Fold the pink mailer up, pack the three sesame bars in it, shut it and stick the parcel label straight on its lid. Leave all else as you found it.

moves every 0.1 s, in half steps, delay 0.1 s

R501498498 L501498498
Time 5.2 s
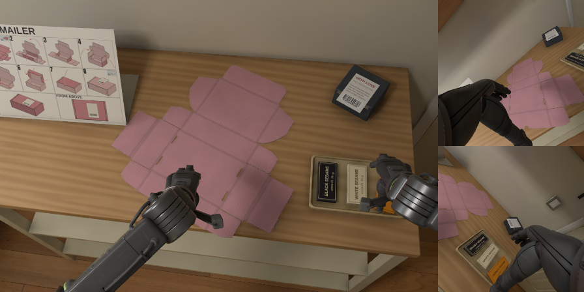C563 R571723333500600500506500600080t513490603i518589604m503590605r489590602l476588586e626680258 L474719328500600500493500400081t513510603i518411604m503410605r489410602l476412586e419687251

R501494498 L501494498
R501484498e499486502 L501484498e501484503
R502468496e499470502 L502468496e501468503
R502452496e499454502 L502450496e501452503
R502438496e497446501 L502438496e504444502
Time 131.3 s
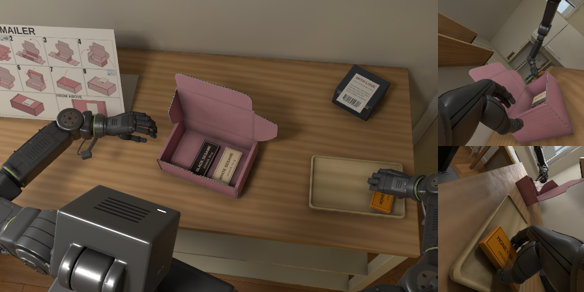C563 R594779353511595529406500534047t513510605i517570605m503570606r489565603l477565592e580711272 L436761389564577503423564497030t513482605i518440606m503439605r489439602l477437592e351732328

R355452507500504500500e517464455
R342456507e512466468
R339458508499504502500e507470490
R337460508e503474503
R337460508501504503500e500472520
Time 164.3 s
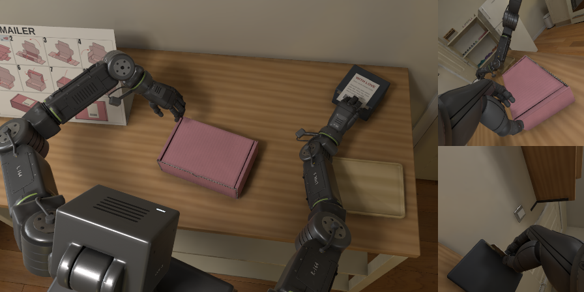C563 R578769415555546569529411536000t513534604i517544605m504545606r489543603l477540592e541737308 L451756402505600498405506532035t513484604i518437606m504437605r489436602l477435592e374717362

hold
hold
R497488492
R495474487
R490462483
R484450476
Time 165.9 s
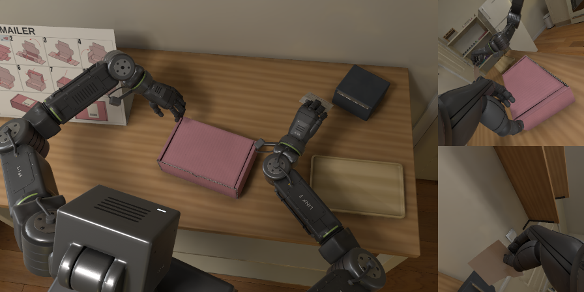C563 R539744395549547573526412540000t513536604i517544605m504543605r490539601l477540592e551748288 L451756402505600498405506532035t513484604i518437606m504437605r489436602l477435592e374717362

R341498450503488499500e372592473
R341498450503488499500e381572478
R340500452502488501500e394550488
R338500451500488500500e399536495
R333500449500488500500e387534488
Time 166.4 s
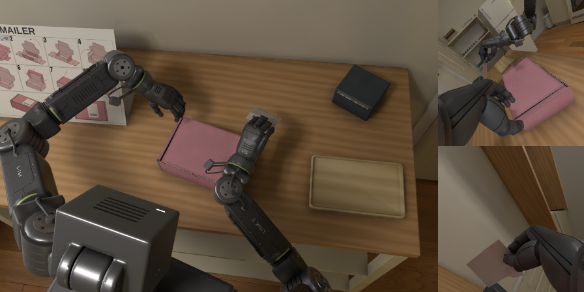C563 R505743385542547578522412541000t513536604i517544605m504543605r490539601l477540592e527763284 L451756402505600498405506532035t513484604i518437606m504437605r489436602l477435592e374717362

R333506449500488500500e383528484
R361524459502488501500e401522476
R399546471502490501500
R443564480e462512472
R472570479e481512470
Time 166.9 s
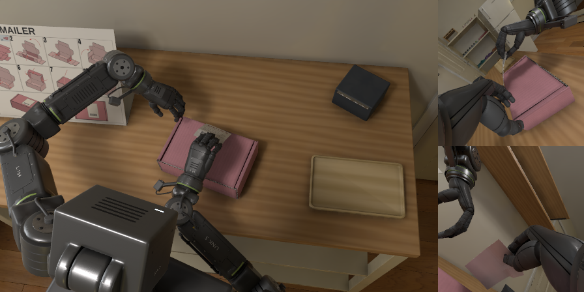C563 R477747377537547581519411542000t513536604i517544605m504543605r490539601l477540592e510767280 L450756402506600498405506532035t513484604i518437606m504437605r489436602l477435592e374717362

R484572476
R488566473
R492544479
R497524486
hold
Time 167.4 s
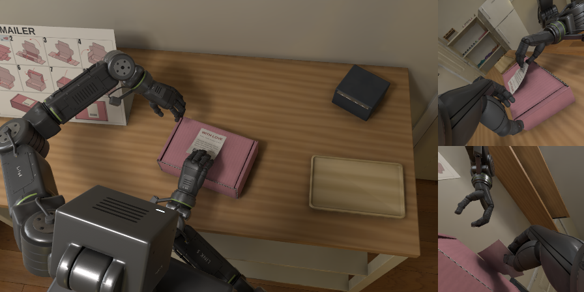C563 R472761373535546581519411542000t513536604i517544605m504543605r490539601l477540592e508769274 L451756402505600498405506532035t513484604i518437606m504437605r489436602l477435592e374717362

hold
R501498498
hold
hold
Rt501518492i500488495m500494497 L541506485501500503500e520494513
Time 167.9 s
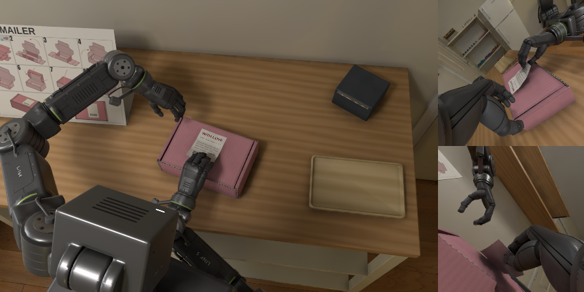C563 R472762372535547581519411543000t513536604i517544605m504543605r490539601l477540592e508769274 L451756402505600498405506532035t513484604i518437606m504437605r489436602l477435592e374717362

Rt504530482i499481491m500491495r500498499 L582516472502500505500e544498524
Rt505536475i498477487m501488493r501497498 L617522462503500508500
Rt505536474m501488493r501497498 L628526458503500508500
Ri497476486 L620532456
L603536460503500503500
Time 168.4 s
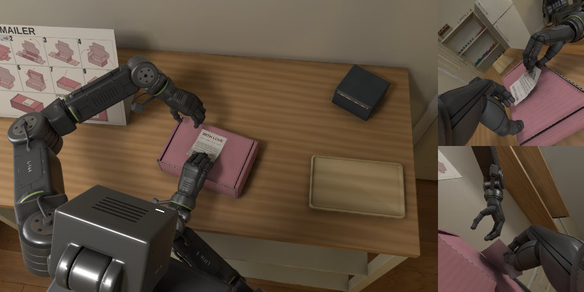C563 R472762372535547581519411543000t513537603i518544605m502543605r491537600l477540592e508769274 L466759398501600499405502532035t513484604i518437606m504437605r489436602l477435592e383717367

Rt505534476m501486492 L567534471
L536526483
L510520491
Rt503527484i498481490m500489494 L502514496
Rt501510496i499493497m500496498
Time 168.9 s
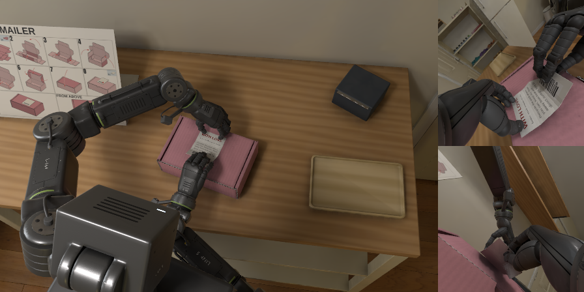C563 R472762372535547581519411543000t513538603i518544605m504544605r491536599l477540592e507769274 L480766393500600500405500532035t513484604i518437606m504437605r489436602l477435592e393722368

Rt500499500i500501500m501501500r500501500l500501500
Rm503502500r500502500l500502500
Rt500498500i500502500m501502500r500503500l500503500
Rt500498500i500502500m500502500r500503500l500503500
Rt500494500i500506500m500506500r500508501l499506500
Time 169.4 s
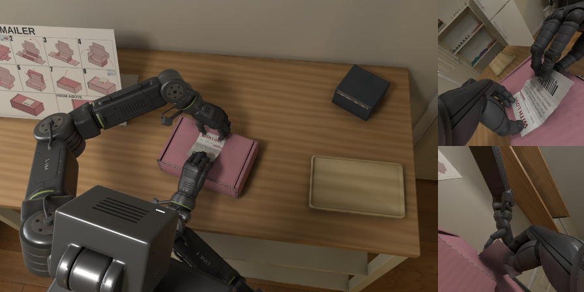C563 R472762372535547581519411543000t513536603i518546606m504546606r491538599l477542592e508769274 L480767393500600500405500532035t513485604i518437606m504437605r489436602l477435592e393722368

Rt499489501i500508500m500508500r499512502l500511500
Rt499487501i500506500r499512502l500510500
Rt498488501r499509502
Rt498491501r499505501l500505500
Li499500499
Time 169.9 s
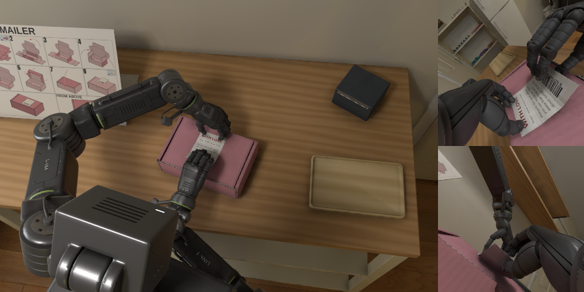C563 R472762372535547581519411543020t514522604i518554606m504554606r490552602l477554592e508769274 L480767393500600500405500532035t513485604i518437606m504437605r489436602l477435592e393722368

R503500497497500501500t498498500r500502500
R502502496487500505500t498500500 L501502498t499500501
R502506496474500510500t498502500 L501504498
R500508496465500515500t497502500e487502499 Li501500501
R501508494462500516500t497503500e493498510 L501506498
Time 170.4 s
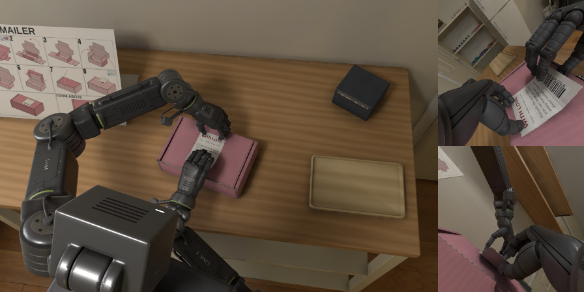C563 R472763372534552578521415548022t513519605i518554606m504554606r490555602l477556592e506769273 L480767393500600500405500532035t513484605i517437605m504437605r489436602l477435592e393722368

R498506490468500514500t497503500e503496514
R495504487475498511500t500503500e503496512 L501508498t499501500
R492502483483500508500e505498509
R492498479489500504500t502502500e506500507 Lt499500499
R490490474e503500499
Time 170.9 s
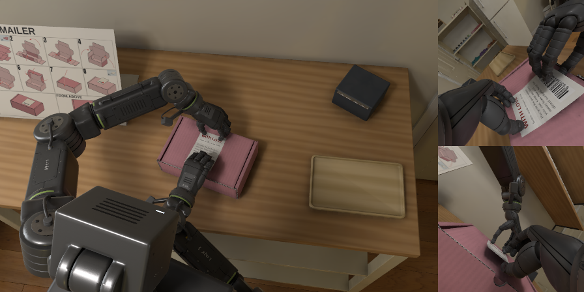C563 R471765369528572564529430566018t512524605i518554606m504554606r490555602l477556592e506769275 L480767393500600500405500532035t513485605i518437606m504437605r489436602l477435592e394722368

R494484465497496501500t501499500i500502500m500502500r500502500l500502500e506504485 L501508498m500499500
R520478454497478501500t500492500i500508500m500508500r500508500l500508500e539510451
R554474445497460501500t500487500i500513500m500513500r500512501l500513500e595508428 Lt499499500i499499500
R579470443497444501500t500483500i500517500m500516500r500516500l500516499
R588470444500440500500t500485500i500515500m500514500r500514500l500512499 L502508496
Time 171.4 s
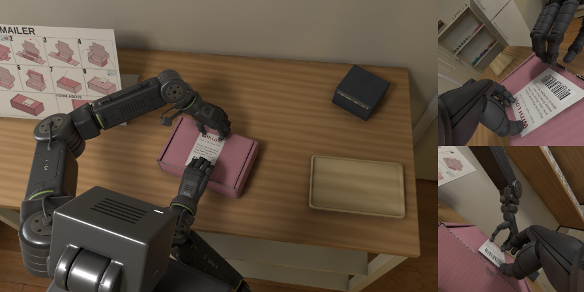C563 R474761361518574565519433571035t513516605i518563606m504564606r490564602l477566592e519770265 L480767393501600500405501532035t512485604i518437605m504437605r489436602l477435592e394722368

R593472447500442500500m500509499r500510500 L497506492
R598474451498450499500 L494504484t500498500i500499500
R603476453496454498500l500501500e681394441 L486506468
R607478455496458498500l500501500e667370438 L480506452
R606480457497458501500l500501500e650352432 L474506440
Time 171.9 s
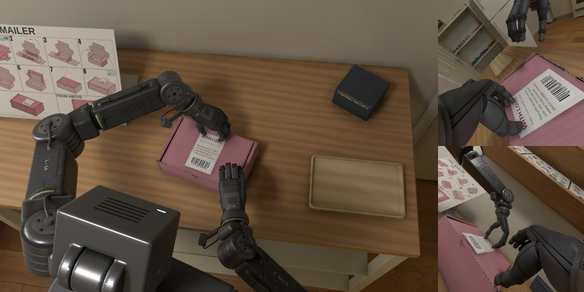C563 R494756351492575566490434574060t512503605i518576606m504575605r490576602l477576591e557753253 L479767390500600501405500532036t511485604i517437605m503436605r489436602l477435592e390722367

R607482460497458501500l500501500 L471506437t502499500
R606484463496458500500 L471508437t503499500i501499500
R602484466496462500500 L470508439e458492486
R574488476497474501500 L470508439t503499500e461494485
R541492487 L472508440t504499501m500501501e465496485
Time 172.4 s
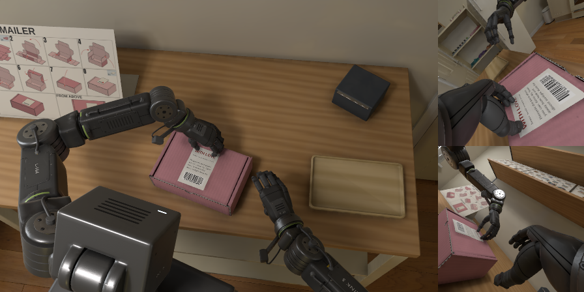C563 R513753343475576560470435570060t512503605i518576606m504575605r490576602l477577591e575727241 L475767379501600501405500532036t511484604i518436605m503436605r489436602l477435592e383722365

L478508455e479502489
Li500500501e488504493
L491510490t504499500
Li500501500m501501500
hold
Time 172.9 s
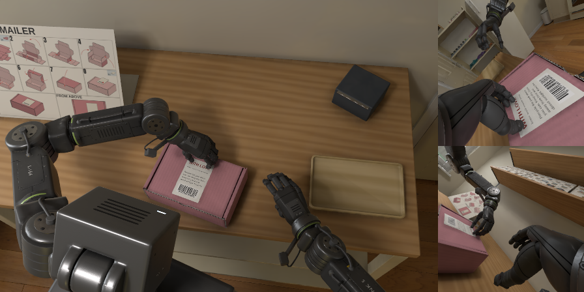C563 R518752341471576558466435568060t512503605i518576606m504575605r490576602l477577591e578720238 L471767372501600501405500532035t512484605i518436606m503436606r489436602l477435592e378721363

Lt502500500
hold
Li500501500
R497500501 Li499502500m502501500
hold
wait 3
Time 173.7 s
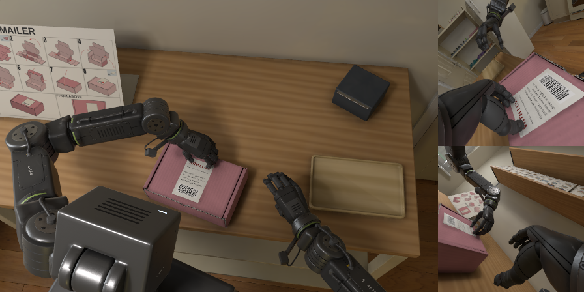C563 R518752342471576558466435569060t512503605i518576606m504575605r490576602l477577591e578720239 L471767372501600501405500532035t513484604i517437605m503437605r489436602l477435592e378721363

L480478500498498499500t502507500i500495500m502495500r500494500l500495500
L458450510498496495500t502514500i500488500m503488500r500489500l500490500
L423434527497492486500t500515500i500486500m502486500r500489500
L388442543496488479500t498508500i500492500m499491500
L367458551493484475500m498497500l500497499
L360468555494482473500t498499500m498501500
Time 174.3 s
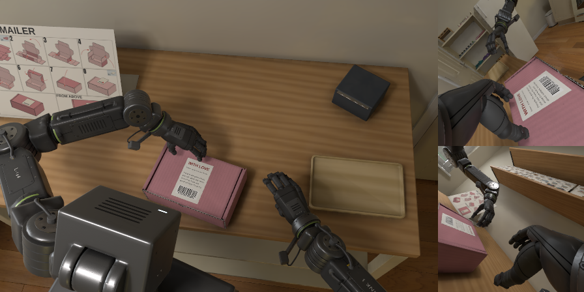C563 R518752342471576558466435568060t512503605i518576606m504575605r490576602l477577591e578720239 L461759375507600499404507528062t514498605i517424605m505423605r489425602l477425592e367716358

L361472553494482473500
R499500497 L363474554494482473500
L363474554494482473500
L369476550494482473500
L405482537
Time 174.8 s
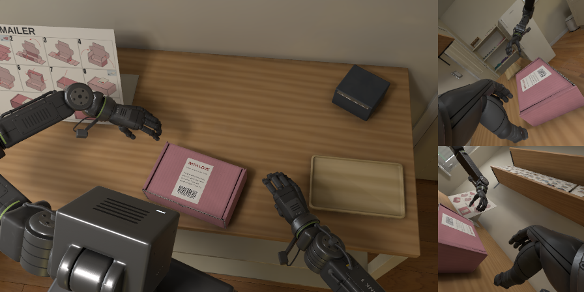C563 R517752342471576558466435568060t512503605i518576606m504575605r490576602l477577591e577720239 L433753386526596497405527515060t512497605i517424605m503424605r489424602l477423591e349702343

hold
L484496506499498497500
hold
hold
hold
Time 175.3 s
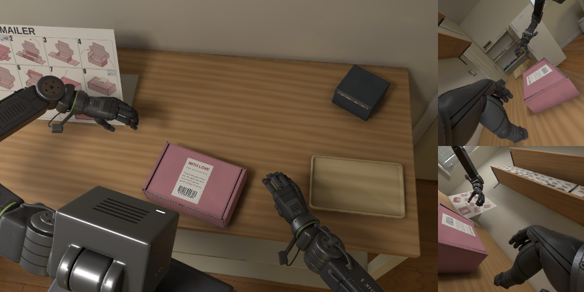C563 R517752342471576558466436569060t512503605i518576606m504575605r490576602l477577591e577720239 L421750391534594496407535509060t512497605i517424605m503424605r489424602l477423591e346698339

L545508467503508514500t500495500i500505500m500506500r500505500l500505501
L592520435505516528500t500490500i500510500m500511500r500511500l500511501
L628526412507524538500t500489500i500511500m500511500r500511500l500511500e535548546
L637526405511524540500t500496500i500502500m500501500r500505500l500504499
L642526405510524537500t501481497i500509499m500505499r500503500l499501499
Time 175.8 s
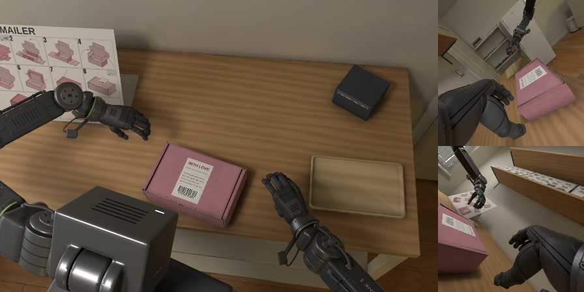C563 R517752342472576558466436569060t512503605i518576606m504575605r490576602l477577591e577721239 L432754383522597496404522517044t513489605i517432606m503433605r489433602l477433593e348702342

L642532405509522534500t500498500i500503500m500502500
L637538411507514525500t501490498i500508499m500505499l500501500
L625544419t500506501i500499500m500501500
L586544444
L544542469
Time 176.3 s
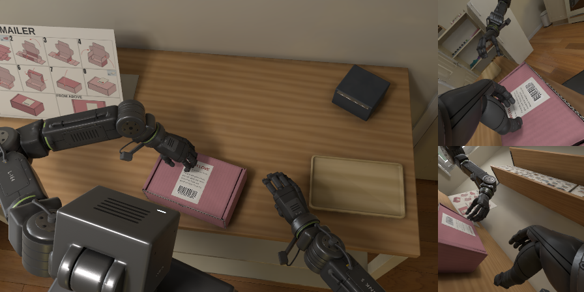C563 R517752342472576558466436569060t512503605i518576606m504575605r490576602l477577591e577720239 L461761365499600500405499531028t513479604i517440605m503438605r489436602l477434592e368718358

L511536490
L499528497
L498518499
L496510498
L494500493m500499501
